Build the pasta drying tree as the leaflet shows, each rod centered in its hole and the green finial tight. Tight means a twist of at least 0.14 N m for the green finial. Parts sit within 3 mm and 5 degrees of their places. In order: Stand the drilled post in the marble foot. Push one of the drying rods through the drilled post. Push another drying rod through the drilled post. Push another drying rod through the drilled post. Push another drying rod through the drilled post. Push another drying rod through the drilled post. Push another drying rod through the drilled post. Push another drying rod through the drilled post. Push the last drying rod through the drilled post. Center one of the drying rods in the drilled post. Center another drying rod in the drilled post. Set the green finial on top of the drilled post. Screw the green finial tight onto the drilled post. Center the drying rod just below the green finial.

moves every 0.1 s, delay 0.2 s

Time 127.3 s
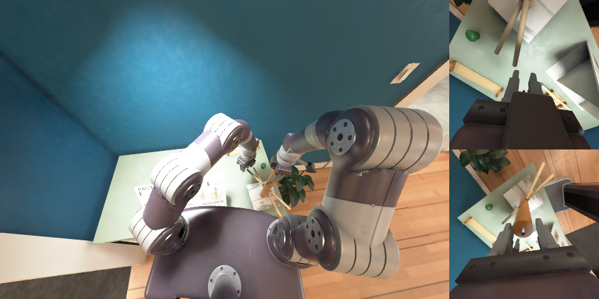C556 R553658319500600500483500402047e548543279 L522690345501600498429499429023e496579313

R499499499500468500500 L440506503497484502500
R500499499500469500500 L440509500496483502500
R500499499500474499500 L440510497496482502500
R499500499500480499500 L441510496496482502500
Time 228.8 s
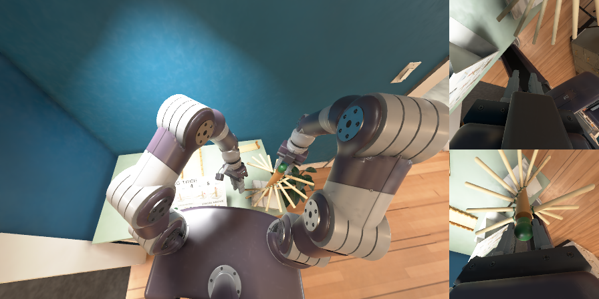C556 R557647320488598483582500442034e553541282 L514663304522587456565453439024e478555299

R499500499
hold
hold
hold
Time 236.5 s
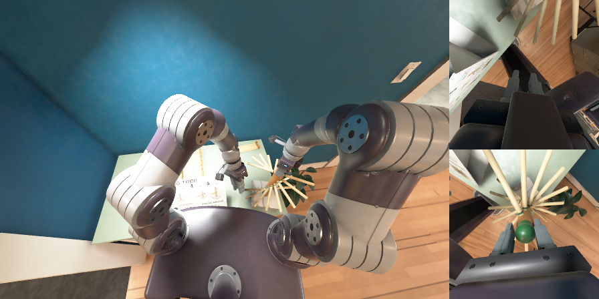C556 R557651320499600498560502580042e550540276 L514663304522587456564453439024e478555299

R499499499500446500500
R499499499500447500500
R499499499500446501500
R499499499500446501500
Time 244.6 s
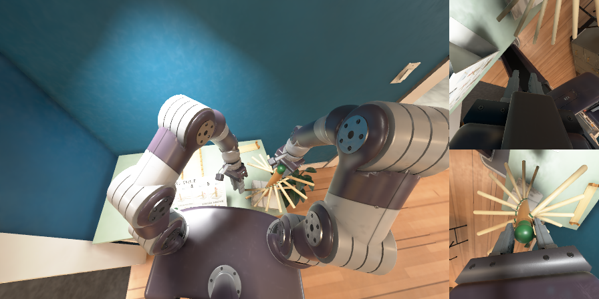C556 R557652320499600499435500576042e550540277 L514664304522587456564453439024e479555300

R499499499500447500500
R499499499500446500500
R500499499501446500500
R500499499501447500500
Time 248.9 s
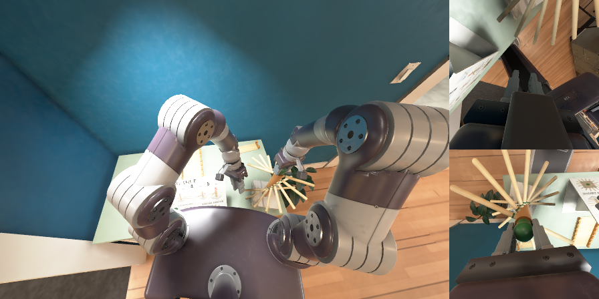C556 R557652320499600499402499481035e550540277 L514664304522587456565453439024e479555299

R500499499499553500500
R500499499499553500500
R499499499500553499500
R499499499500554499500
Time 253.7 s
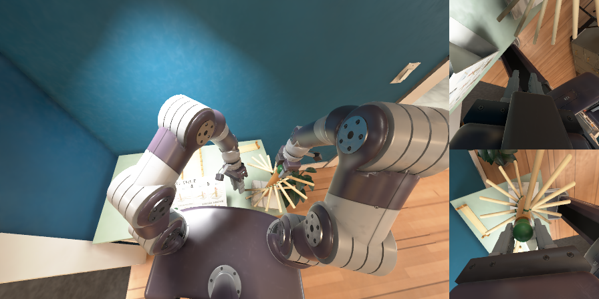C556 R557652320499600499514499401042e550540277 L514664304522587456565453439024e479555299

R499499499501447500500
R499499499500459500500
R499499499500481500500
hold
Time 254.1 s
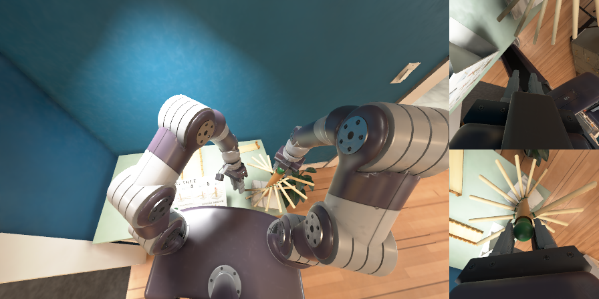C556 R557652320499600499583500443042e550540276 L514664304522587456565453439024e479555299

hold
R499499499500500500491
hold
hold
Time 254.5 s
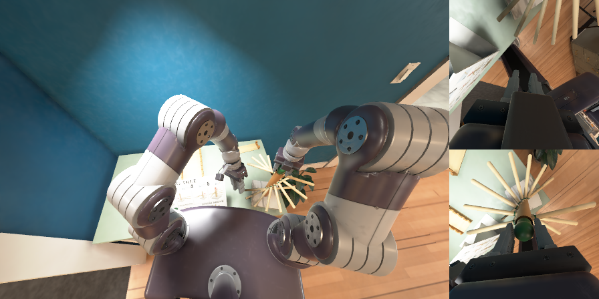C556 R557652320499600499591500458042e550540277 L514664304522587456565453439024e479555300

R500500499500500500497
R500500499500504500500
R499500499500523500500
R499500499500544500500
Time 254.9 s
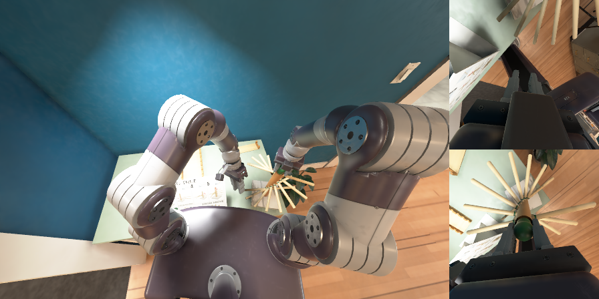C556 R557652320499600498591500459035e550540277 L514664304522587456565453439024e479555300

R500500499500552500500
R500499499500553500500
R500499499499554499500
R499500499499554499500
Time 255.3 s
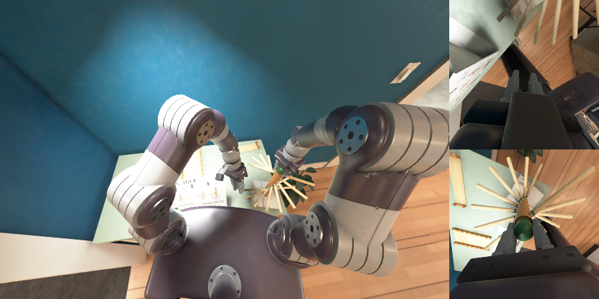C556 R557652320499600499555500417035e550540276 L514664304522587456564453439024e479555300

R499500499499553500500
R499500499500553500500
R500499499499554500500
R500499498499554500500
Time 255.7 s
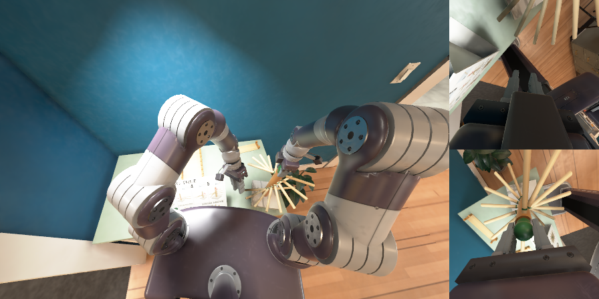C556 R557652320499600499476499403035e550540277 L514664304522587456564453439024e479555300

R499499499500554500500
R499499499500554500500
R499499499499553500500
R499499499499553500500
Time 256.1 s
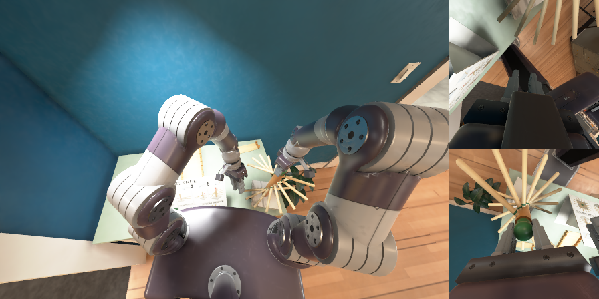C556 R557652320499600499418498443035e550540276 L514664304522587456565453439024e478555299

R499499499500554499500
R499499499500554499500
R499499499500553500500
R500499499500554500500
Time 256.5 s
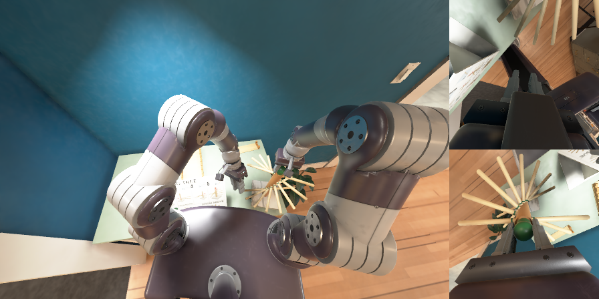C556 R557652320499600499405499533035e550540277 L514664304522587456565453439024e479555299

R500499498500554500500
R499499498499554500500
R499499499499554499500
R499499499499553499500
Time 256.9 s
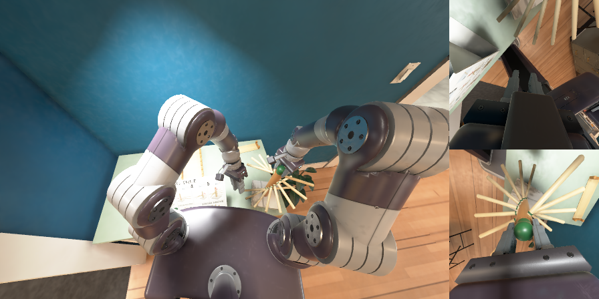C556 R557652320499600499450500587035e550540276 L514664304522587456565453439024e479555299

R499499499500554500500
R499499499500554500500
R500499499500553500500
R500499499499553500500
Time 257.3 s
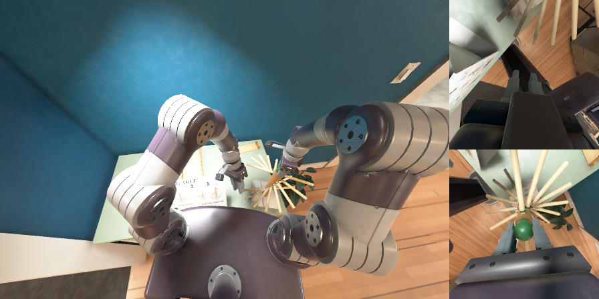C556 R557652320499600499541502591035e550540277 L514664304522587456565453439024e479555299

R499499499499554499500
R499499499500550499500
R499499499500530500500
R499499499500510500500
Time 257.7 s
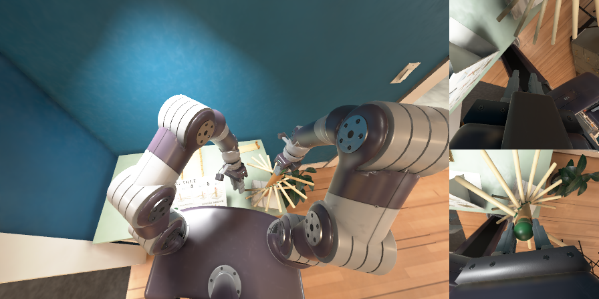C556 R557652320499600498595502532035e550540277 L514664304522587456565453439024e478555299

hold
hold
R499499499500500500510
R499499499500500500507
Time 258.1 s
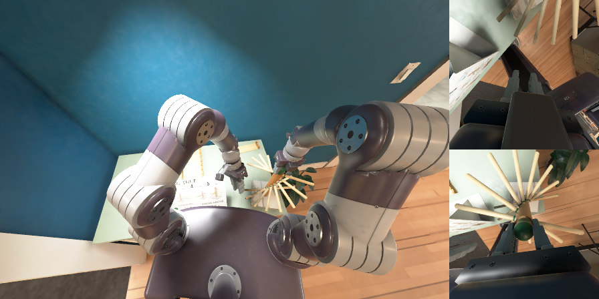C556 R557652320499600499600501505035e550540277 L514664304522587456565453439024e479555300

hold
hold
R500499499500496500500
R500499499500479500500
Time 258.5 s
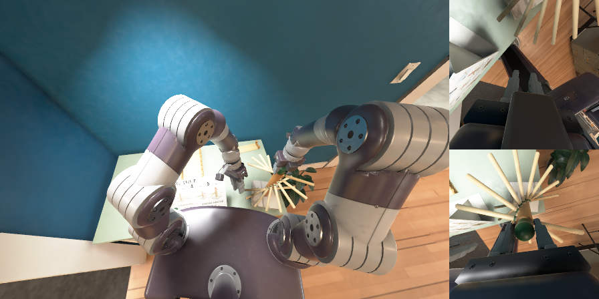C556 R557652320499600499600501505042e550540277 L514664304522587456565453439024e479555300

R499499499501461500500
R499499499501452500500
R499499499500451500500
R499499499500451500500
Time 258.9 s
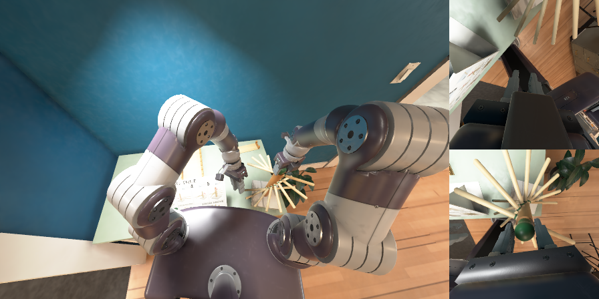C556 R557652320499600499593502536042e550540277 L514664304522587456565453439024e479555299

R499500499500451500500
R499500499500451500500
R499499499500451501500
R500499499500451501500
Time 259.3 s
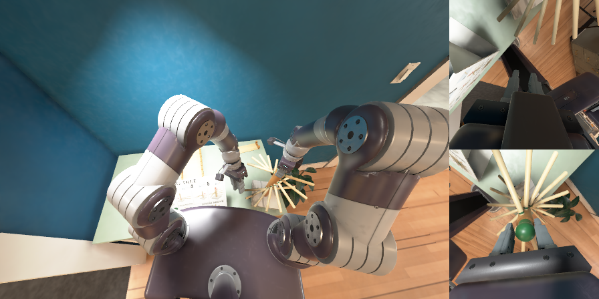C556 R557652320499600499543502590042e550540277 L514664304522587456565453439024e479555300

R500499499501451500500
R499499499501451500500
R499499499500451500500
R499499499500451500500
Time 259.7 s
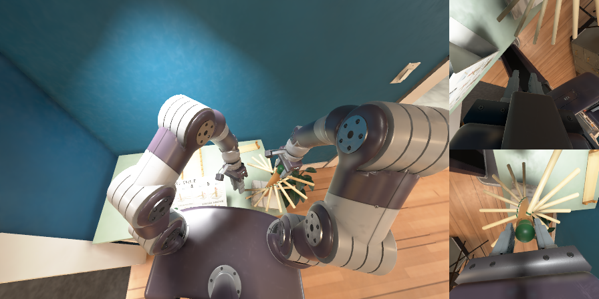C556 R557652320499600499470501595042e550540277 L514664304522587456565453439024e479555299

R499499499500450500500
R500499499500450500500
R500499499500451500500
R499500499500452500500
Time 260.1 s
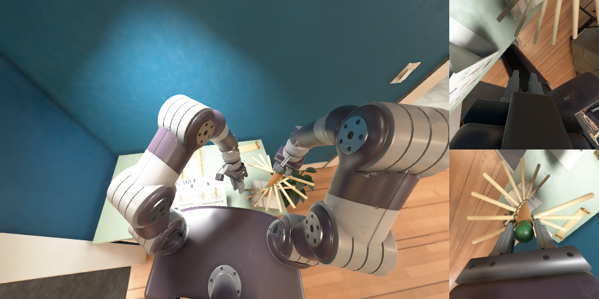C556 R557652320499600499412500548042e550540277 L514664304522587456565453439024e479555300

R499500499500451500500
R499499499500451501500
R499499499500454501500
R500499499501472500500
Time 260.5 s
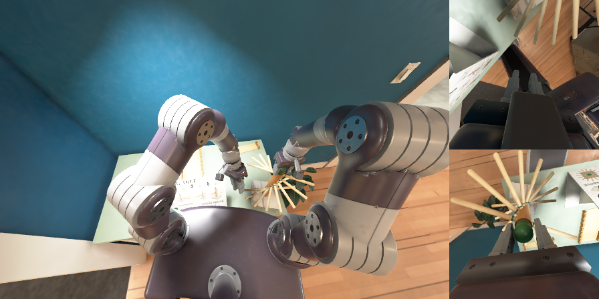C556 R557652320499600499403499475042e550540277 L514664304522587456565453439024e479555300

hold
R499499499500499500500
hold
hold
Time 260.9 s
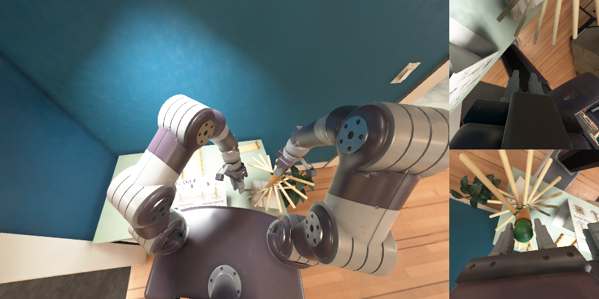C556 R557652320499600499423498436042e550540277 L514664304522587456565453439024e479555300

hold
R499500500
R499500502
hold
hold
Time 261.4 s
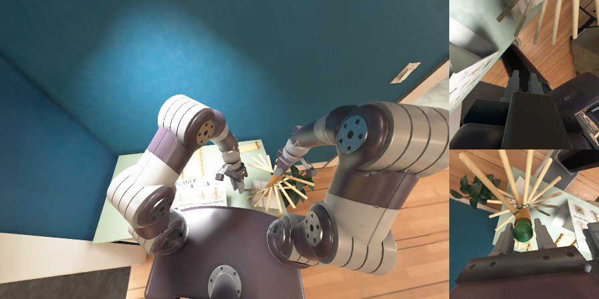C556 R557652320499600499423498436042e550540277 L514664304522587456565453439024e479555300

hold
R500499499500500500490
hold
hold
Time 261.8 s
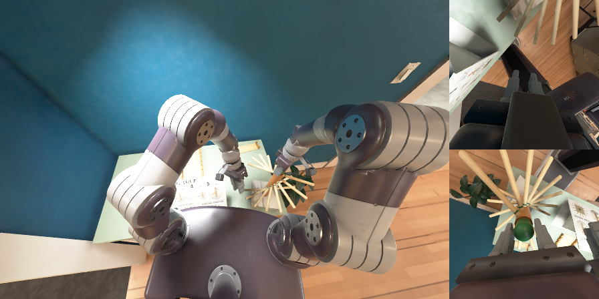C556 R557652321499600499423498436042e550541278 L514664304522587456565453439024e479555299

R499499499
R499499499500504499500
R499499499500523499500
R499499499500542500500
R499499499500550500500
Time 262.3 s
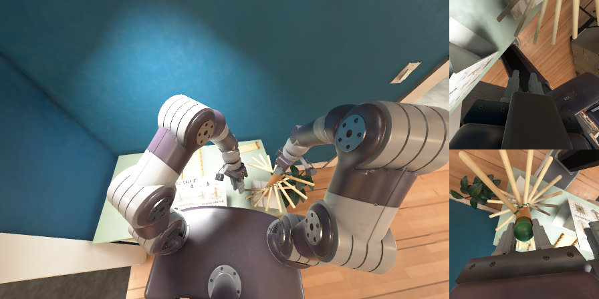C556 R557652321499600498423498436035e550541278 L514664304522587456565453439024e479555299

R499499499500553500500
R499499499500553500500
R499499499500552500500
R499499499500552500500
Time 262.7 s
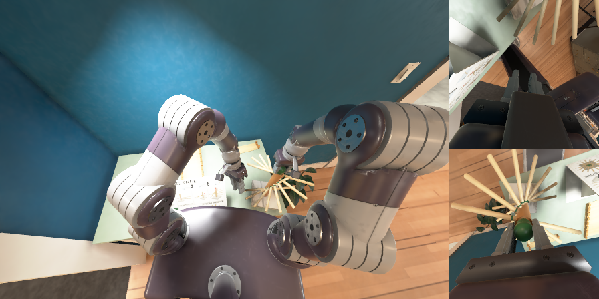C556 R557652321499600499400499505035e550541277 L514664304522587456565453439024e478555299

R499499499500549500500
R499499499500530500500
R499499499500510500500
hold
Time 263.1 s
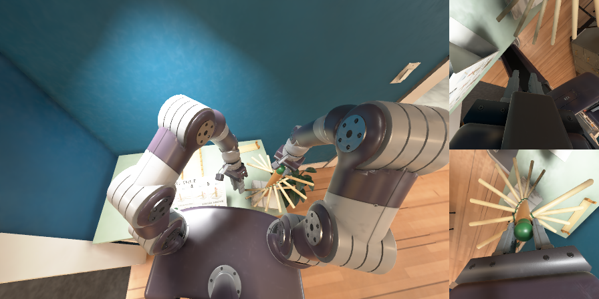C556 R557652321499600499433500574035e550541277 L514664304522587456565453439024e479555299

hold
R500499499500514500490
R500499499499526500500
R499498499499526500500
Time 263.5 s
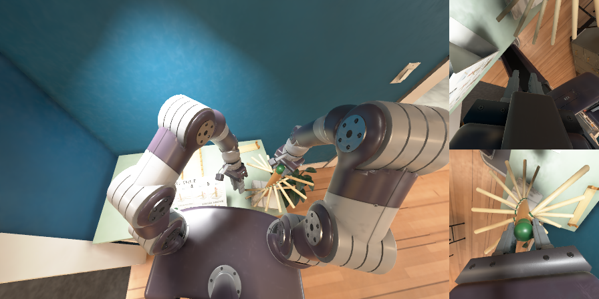C556 R557652321499600499440500580035e550541277 L514664304522587456565453439024e479555299

R499498499500523500500
R499498498500521499500
R499498498500521499500
R499498499500521500500
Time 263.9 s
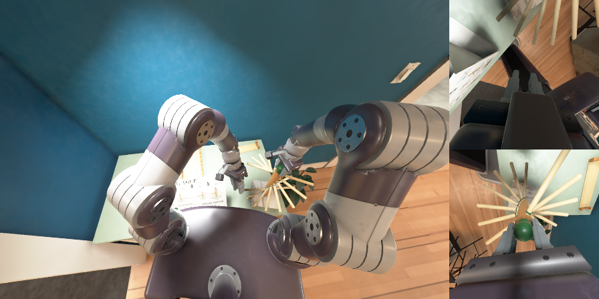C556 R557652321499600499473501596035e550541277 L513664304522587456565453439024e478555299

R499499499500521500500
R499499499500521500500
R499499499500521500500
R500499500500521500500
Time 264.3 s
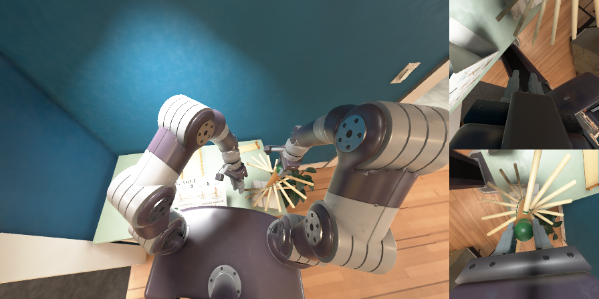C556 R557652321499600499504501600035e550541277 L514664304522587456565453439024e478555300

R500499499500521500500
R499499499500521500500
R499499499500520500500
R499499499500517500500
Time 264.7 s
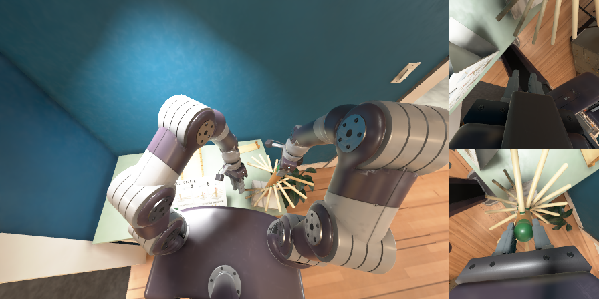C556 R557652321499600499534501594035e550541277 L514664304522587456565453439024e479555299

R500499499500512500500
R500499499500506500500
hold
hold
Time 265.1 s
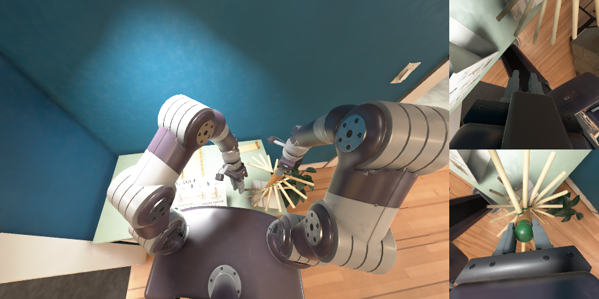C556 R557652321499600499554502584035e550541277 L514664304522587456564453439024e479555300

R499499499500498500500
R499499499500496500500
R499499499500496500500
hold
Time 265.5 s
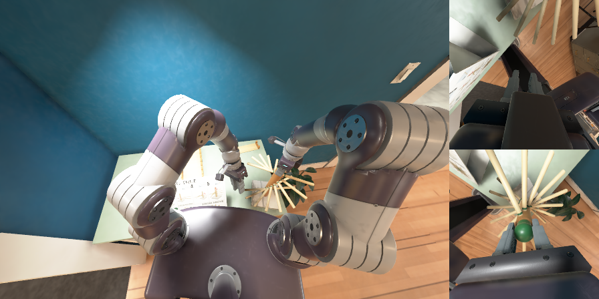C556 R557652321499600499556502583035e550541277 L514664304522587456565453439024e479555300

hold
R499499499500500500521
hold
hold
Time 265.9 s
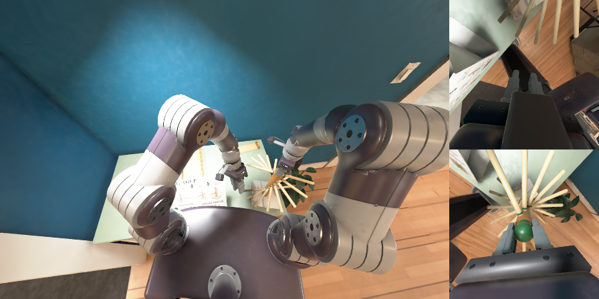C556 R557652321499600499553501585035e550541277 L514664304522587456565453439024e479555299

hold
R500497499
R500488499
R499479498
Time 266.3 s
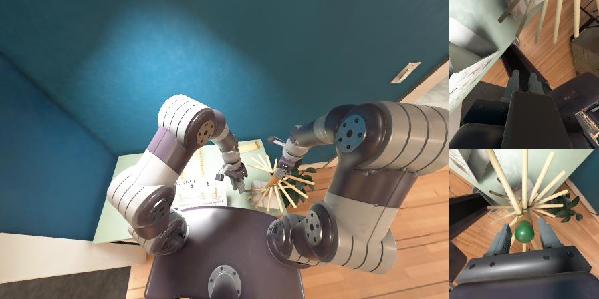C556 R557652321499600499553502585056e550540277 L514664304522587456565453439024e479555300

R500473498
R503470496
R517471488
R531476480499500499500
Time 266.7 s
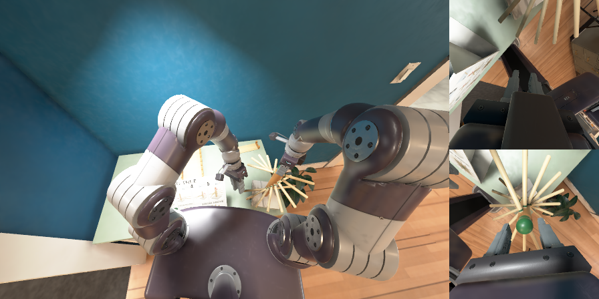C556 R557646321499600499553501585056e549538271 L514664304522587456565453440024e479555299

R539486475
R542495474
R534500477
R522501483
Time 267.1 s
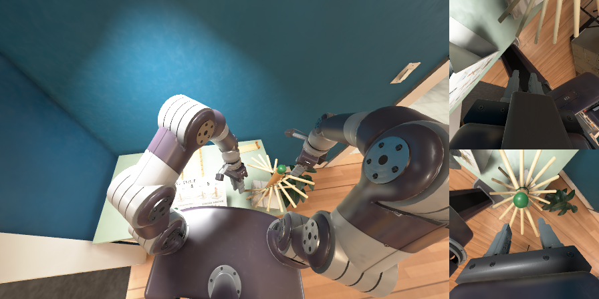C556 R569634314499600499553501585056e549536262 L514664304522587456564453440024e479555300

R510501491
hold
hold
hold
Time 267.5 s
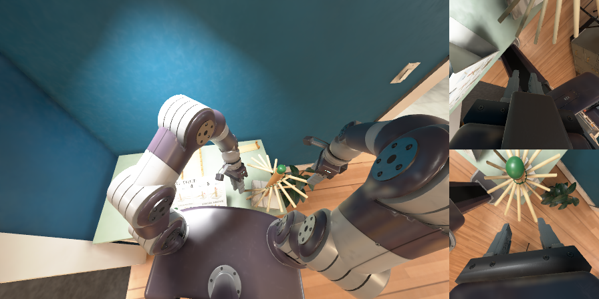C556 R580634307498600499553501585056e550535260 L513664304522587456565453439024e478555300

hold
R500499499
R503503500500499500468
R509510502500496500500
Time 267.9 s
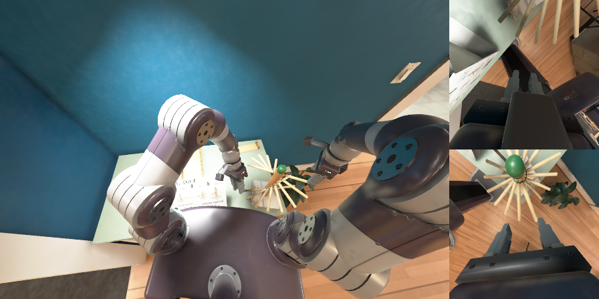C556 R580634307499600499553502585056e550535260 L514664304522587456565453439024e478555300

R515519504501491500500e516501520 Le500500499
R520528505501486499500e523505525
R517530504501487499500e522509523
R509526502501493499500e516509516
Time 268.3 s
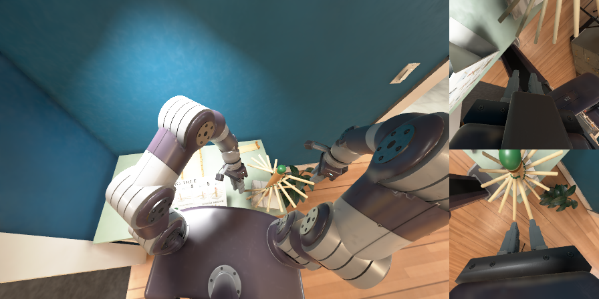C556 R585642308499600499544501590024e554537265 L514664304522587456564453439024e479556300

R502517500501497499500e509506510
R499508499e504503504
Re502501502
R499500499
